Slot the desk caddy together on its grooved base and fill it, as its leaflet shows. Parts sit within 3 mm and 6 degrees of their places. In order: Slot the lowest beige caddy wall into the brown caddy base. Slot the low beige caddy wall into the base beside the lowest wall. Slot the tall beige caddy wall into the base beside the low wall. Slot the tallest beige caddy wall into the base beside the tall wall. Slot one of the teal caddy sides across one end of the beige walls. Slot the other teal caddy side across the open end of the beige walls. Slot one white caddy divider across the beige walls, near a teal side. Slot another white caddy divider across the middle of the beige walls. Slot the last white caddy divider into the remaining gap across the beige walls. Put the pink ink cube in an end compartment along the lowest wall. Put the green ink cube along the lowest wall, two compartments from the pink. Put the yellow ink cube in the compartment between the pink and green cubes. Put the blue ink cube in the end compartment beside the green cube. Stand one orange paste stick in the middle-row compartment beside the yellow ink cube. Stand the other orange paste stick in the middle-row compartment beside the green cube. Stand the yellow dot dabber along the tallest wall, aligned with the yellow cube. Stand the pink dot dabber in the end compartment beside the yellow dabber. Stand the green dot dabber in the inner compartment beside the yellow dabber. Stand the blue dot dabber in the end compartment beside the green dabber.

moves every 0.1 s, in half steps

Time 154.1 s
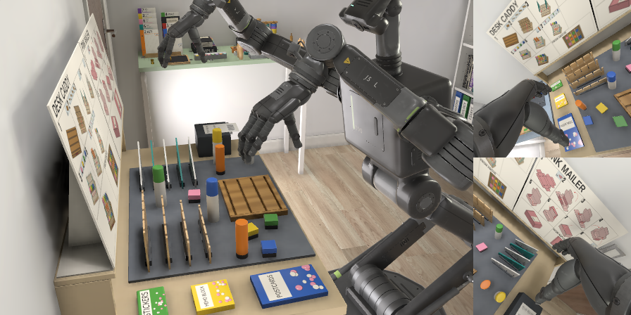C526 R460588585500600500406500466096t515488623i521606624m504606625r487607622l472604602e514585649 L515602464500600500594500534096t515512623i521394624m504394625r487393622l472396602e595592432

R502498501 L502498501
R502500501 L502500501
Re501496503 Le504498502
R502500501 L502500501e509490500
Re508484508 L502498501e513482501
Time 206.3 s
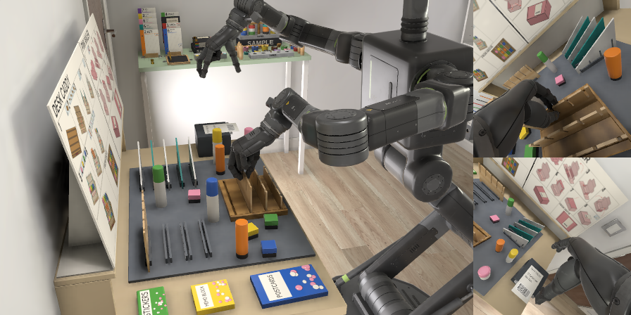C526 R485602608500600500407500463096t515488623i524605624m506606625r490540566l479539560e551586675 L502650528492600499597508522006t515463625i524443625m507442626r490457556l478459551e549594457

Lr500502504l500501504
Lr500501503l500501503
Lr500501506l501501506
Lr500501505l501501504
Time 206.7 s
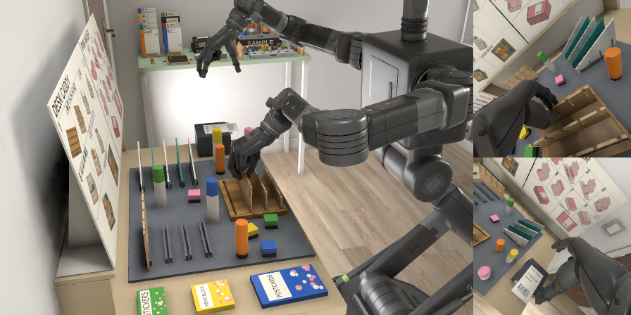C526 R485602608500600500407500463096t515488623i524605624m506606625r490540566l479539560e551586675 L502650528492600499597508522009t515465625i524442625m507441626r490459561l478460556e549594457

Lr500501505l501501504
Lr500500502
Lr500500502
Lr500500501
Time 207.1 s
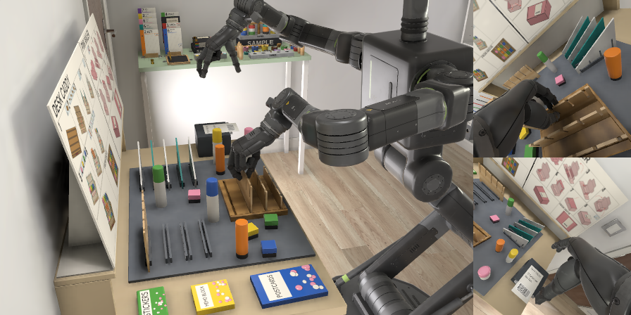C526 R485602608500600500407500463096t515488623i524605624m506606625r490540566l479539560e551586675 L502650528492600499597508522009t515465625i524442625m507441626r490460565l479461559e549594457

Lt500501500i500499500
L503488499t500503500i500497500m500498500
L503476499
L501460498
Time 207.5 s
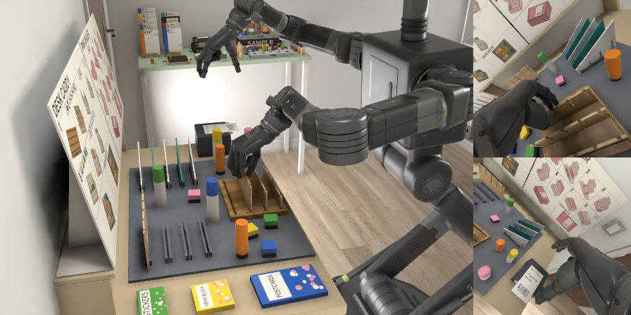C526 R485602608500600500407500463096t515488623i524605624m506606625r490540566l479539560e551586675 L502648528492600499597508522013t515467625i524439625m507440626r490460566l479461560e549593457

L501452498e499468502
L503454499
L503462499
L497468492
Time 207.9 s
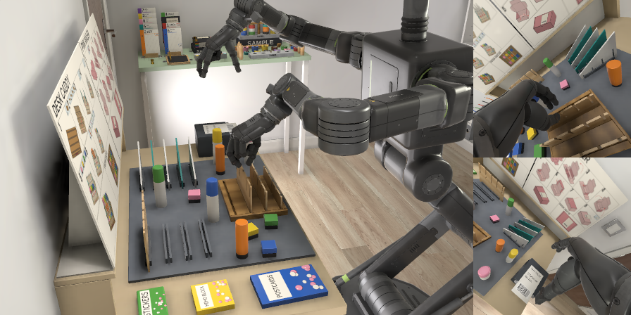C526 R485602609500600500407500463096t515488623i524605624m506606625r490540566l479539560e551585675 L502640528492600499597509522014t514468625i524439625m507439626r490460566l479461560e549588457

L486464483
L464468462503500503500
L443474442504502506500
L426484424507502510500e534500454
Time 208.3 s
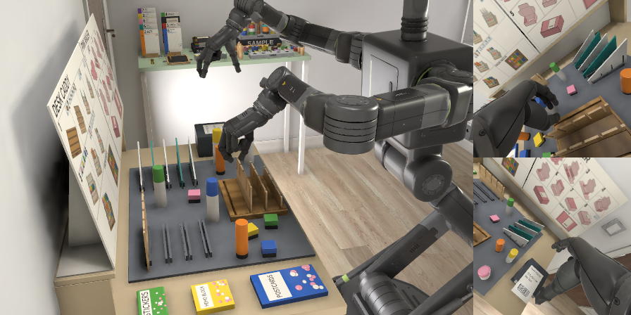C526 R485602609500600500407500463096t515488623i524605624m506606625r490540566l479539560e551585675 L495634522490599500597510522014t514468625i524439625m507439626r490460566l479461560e552586452

L423492418507502510500e532504457
L421498417508500512500e530510463
L421498417508500512500
L419496416510502513500
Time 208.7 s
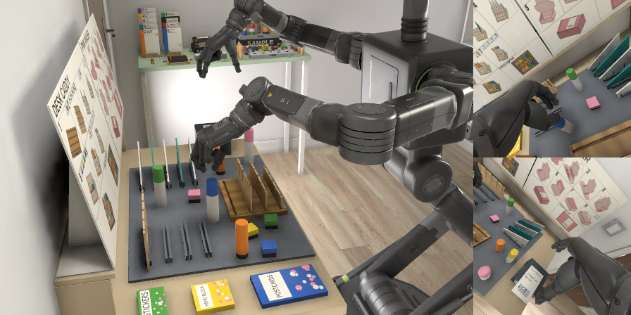C526 R485602608500600500407500463096t515488623i524605624m506606625r490540566l479539560e551586675 L478633506483598505596515522014t514468625i524439625m507439626r490460566l479461560e558587445

L421498417510502513500
L419500416509502515500e513514486
L419500416507502514500
L420500419506502511500
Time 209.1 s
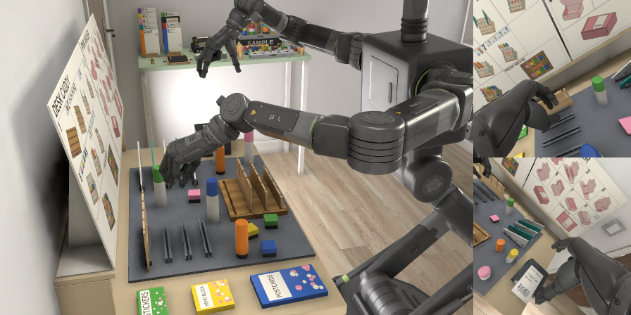C526 R485602608500600500407500463096t515488623i524605624m506606625r490540566l479539560e551586675 L461633490475596511595522521014t514468625i524439625m507439626r490460566l479461560e560590442

L423500422507500510500
L434502432505500509500
L447504446504500506500
L468510468
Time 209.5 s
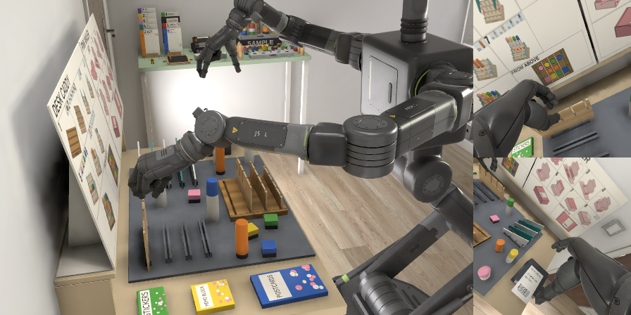C526 R485602608500600500407500463096t515488623i524605624m506606625r490540566l479539560e551586675 L447634476471595514594526522014t514468625i524439625m507439626r490460566l479461560e558593445

L484512486501500503500
L497518497e498506504
L502522501e498506504
L503518499
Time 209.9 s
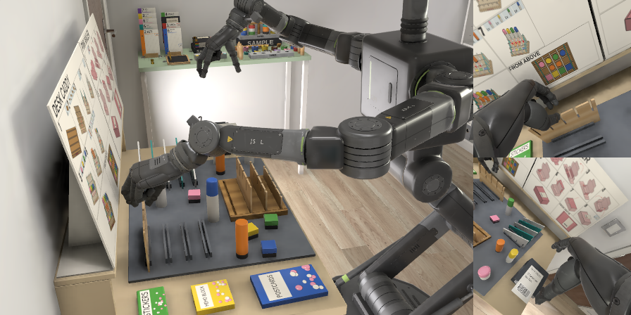C526 R485602608500600500407500463096t515488623i524605624m506606625r490540566l479539560e551586675 L445638475470594515594527522014t514468625i524439625m507439626r490460566l479461560e557594446

hold
hold
hold
L502508501502500496500
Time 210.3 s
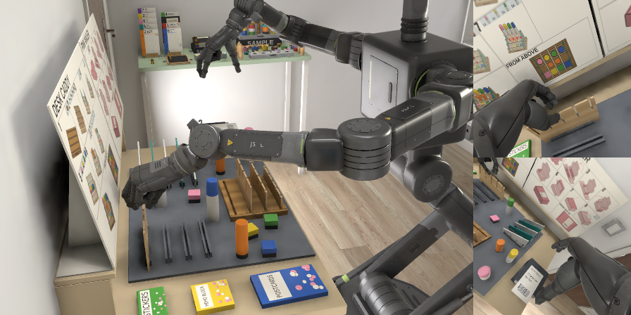C526 R485602608500600500407500463096t515488623i524605624m506606625r490540566l479539560e551586675 L445639475470594515594526522014t514468625i524439625m507439626r490460566l479461560e557595446

L501520503502500490500
L499530502504500482500
L498528499505500478500t501496500i499503500m500504500
L500518500505500485500t501493500i499505500m500506500
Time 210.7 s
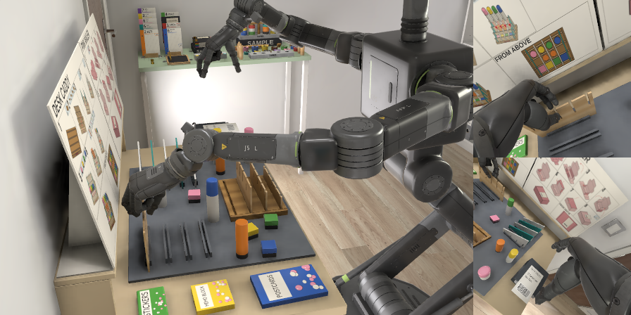C526 R485602608500600500407500463096t515488623i524605624m506606625r490540566l479539560e551586675 L445644475480596517596516522012t515467625i524439625m507440626r490460566l479461560e554596450

L503508499501500492500i500505500m500506500
Lt500494500i500505500m499506500
Lt500494500i500505500m499505500
L503500499t500497499m500502499
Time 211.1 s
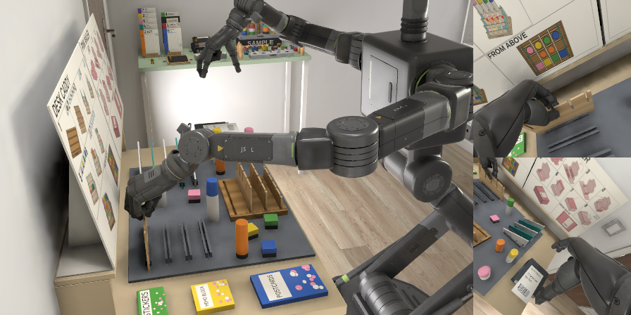C526 R485602608500600500407500463096t515488623i524605624m506606625r490540566l479539560e551586675 L445645475483597518597513522001t515461626i524445626m506446627r490460566l479461560e553596451

Lt501491497i499503499m500505497r500500499l500500499
Lt501484494i498505497m499508495r500500497l500500498
Lt502480492i498507496m499509495l501500497
Lr500500497
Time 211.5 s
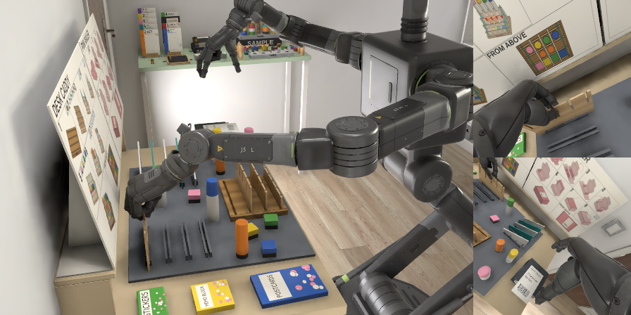C526 R485602608500600500407500463096t515488623i524605624m506606625r490540566l479539560e551586675 L445646475483597518597513522000t515460625i523446625m506446626r490460563l479461558e553596451

Lt502482493i499508497m499510495r500500497l501499497
Lt502483493m499510495r500500497
Lr500500497l500500498
Lr500499497l500500498
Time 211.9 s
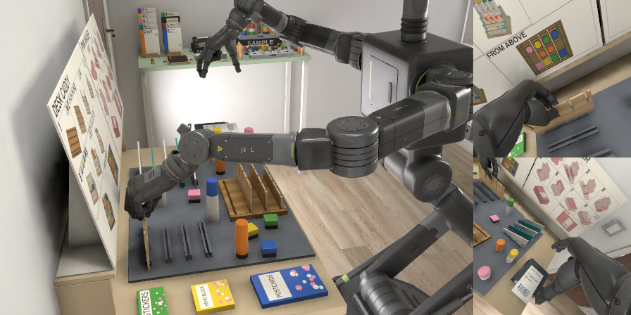C526 R485602608500600500407500463096t515488623i524605624m506606625r490540566l479539560e551586675 L445646475483597518597513522000t515459624i524446625m506446626r490460560l479460554e553596451

L501496498
L501494498r500499498l500499498
L503486499
L503476499
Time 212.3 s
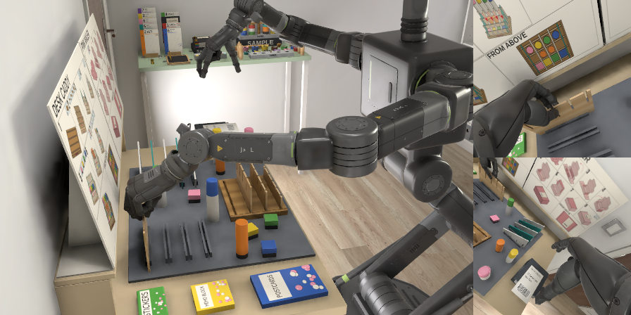C526 R485602608500600500407500463096t515488623i524605624m506606625r490540566l479539560e551586675 L445645475484597517597512522000t515459624i524446625m506446626r490459557l478460552e553596451

L504460500r499499499l500499499
L509446500
L514432502
L517426501r500498499e510460487
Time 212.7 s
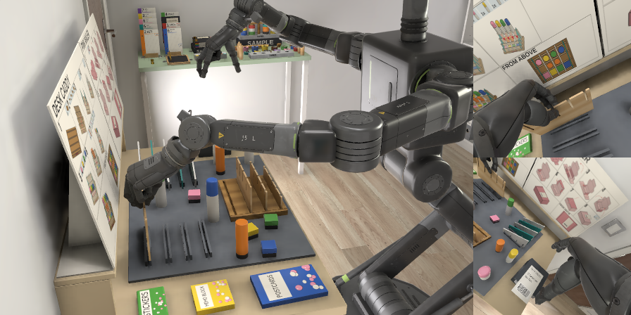C526 R485602608500600500407500463096t515488623i524605624m506606625r490540566l479539560e551586675 L446636475483597518597513522000t515459624i524445625m506446626r490458556l478459551e554592450

L516432503
L513450501
L510462502
L511458505
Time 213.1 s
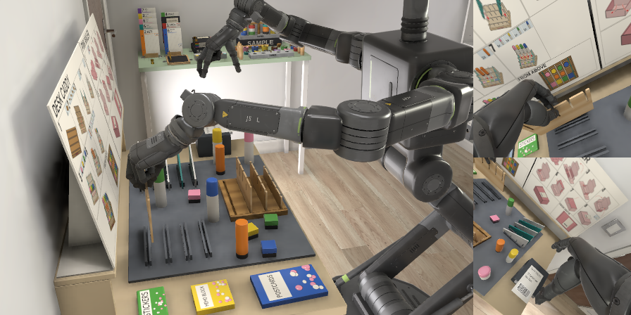C526 R485602608500600500407500463096t515488623i524605624m506606625r490540566l479539560e551586675 L448626476483597517597513522000t515459624i524445625m506446626r490457556l478459551e555586448

L523444517
L540432533
L557436554
L570452570498500499500e521464483
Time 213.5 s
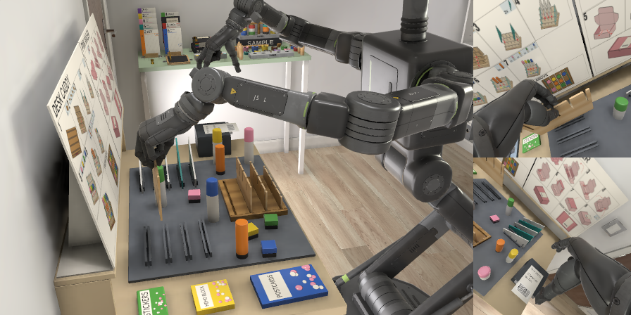C526 R485602608500600500407500463096t515488623i524605624m506606625r490540566l479539560e551586675 L455614482483597517597513522000t515459624i524445625m506446626r490457556l478459551e558581445

L575476583
L575490588497500497500
L574498590
L574498590499502497500
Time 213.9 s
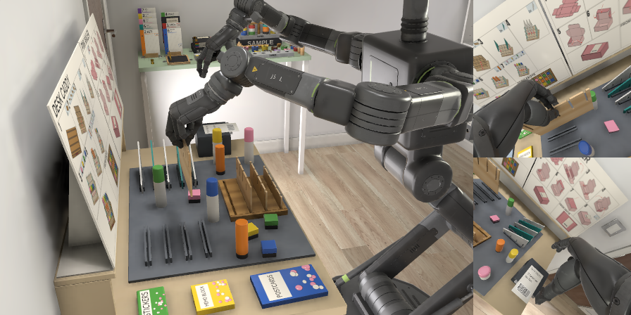C526 R485602608500600500407500463096t515488623i524605624m506606625r490540566l479539560e551586675 L469611498484597516597512522000t515459624i524445625m506446626r490457556l478459551e560576443

L574498590499502497500e492480514
L574498590
L571510586497500497500
L567528582
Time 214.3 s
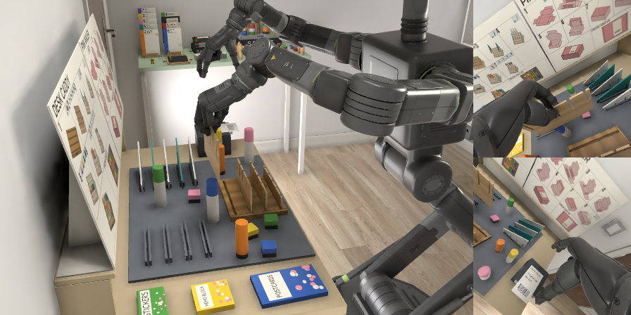C526 R485602608500600500407500463096t515488623i524605624m506606625r490540566l479539560e551586675 L484612516485598515597512522000t515459624i524445625m506446626r490457556l478459551e558573447

L553544563
L535556539
L519552517t503483493i497509496
L510538507e494514504
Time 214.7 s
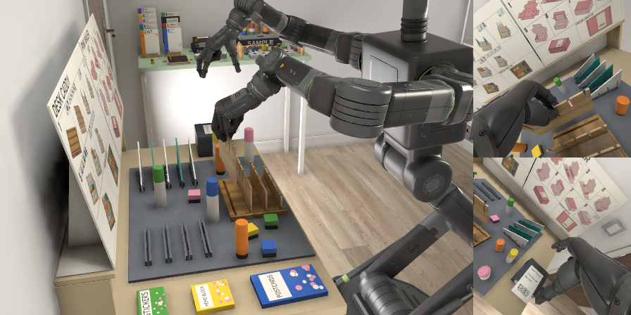C526 R485602609500600500407500463096t515488623i524605624m506606625r490540566l479539560e551586675 L492622526486598514597511522000t515459624i524445625m506446626r490457556l478459551e554577451

L504532502e497510503
L503542499
L503552499
L503552497
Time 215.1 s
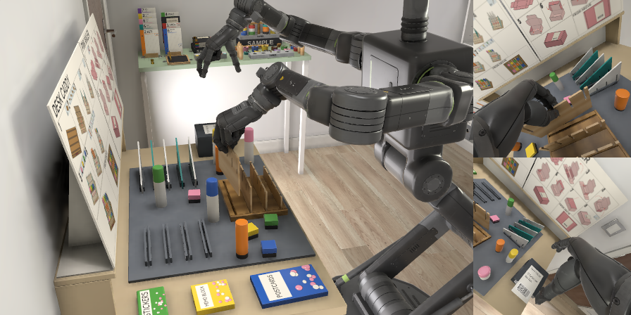C526 R485602609500600500407500463096t515488623i524605624m506606625r490540566l479539560e551586675 L492630526486598514597511522000t515460624i523445625m506447625r490457556l478459551e554581451

L501542498
L502534496
L503522499
hold
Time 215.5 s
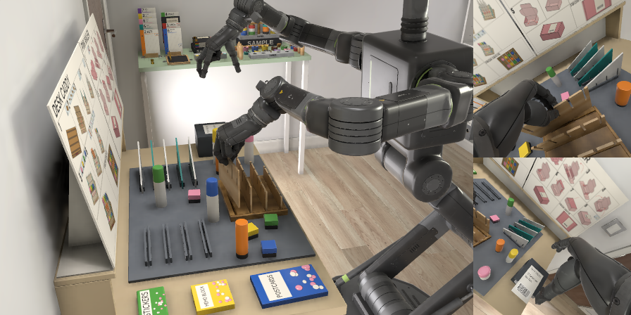C526 R485602608500600500407500463096t515488623i524605624m506606625r490540566l479539560e551586675 L492638526486598514597511522000t515460624i523445625m506447625r490457556l478459551e553586451

L503500499
hold
hold
L501500498498512499500
L500500500499522497500e510492487
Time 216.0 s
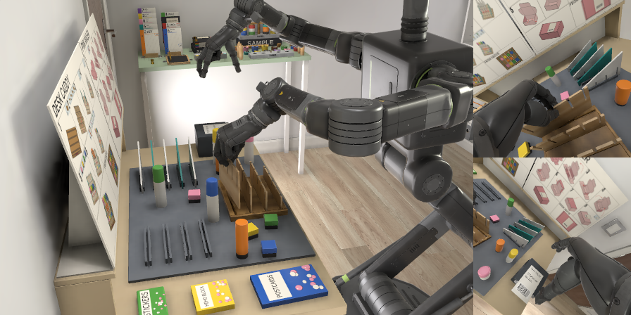C526 R485602609500600500407500463096t515488623i524605624m506606625r490540566l479539560e551586675 L492639526486598514598511519000t515460624i523445625m506447625r490457556l478459551e553586450

L500500500499520497500
hold
hold
hold
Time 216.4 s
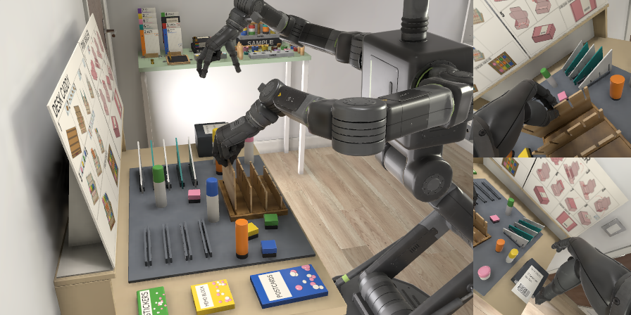C526 R485602608500600500407500463096t515488623i524605624m506606625r490540566l479539560e551585675 L492639526489598515599510511000t515460624i523445625m506447625r490457556l478459551e554585449

L504500500
L504502500t501483493m500508496
L503504499
L503504499
